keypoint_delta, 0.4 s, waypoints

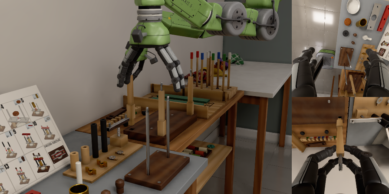R -80 288 1364, -39 89 22, -50 0 -87, 11, tips 18 -14 146, 18 14 146, -18 4 145, -18 -5 145. L 8 193 839, 0 100 0, -92 0 39, 126, tips 18 74 147, 18 -74 147, -18 -74 147, -18 74 147. Base. Camera 1301, 0 26 96, 100 2 0

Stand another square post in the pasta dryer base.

R501515500493501488504500507t500529483i500459472m500464473r500536473 L500500500 B500500500
